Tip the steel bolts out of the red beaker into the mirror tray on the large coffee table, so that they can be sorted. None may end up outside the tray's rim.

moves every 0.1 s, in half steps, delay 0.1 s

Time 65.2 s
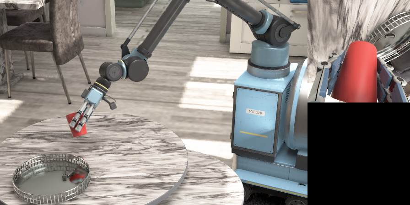C525 R422718670447571454513453413063

R515522566528486520500
R513528558528486520500
R510532547528486520500
R506538535528486520500
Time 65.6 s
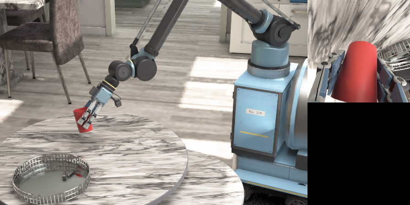C525 R426722685440571463529475407063

R504542524526486519500
R504548512519490515500
R502552504512494510500
R500542500
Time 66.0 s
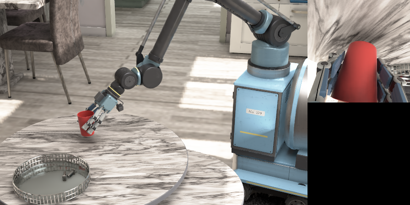C525 R427730691433568469540497408063

R499528497
R501514498501500498500
hold
hold
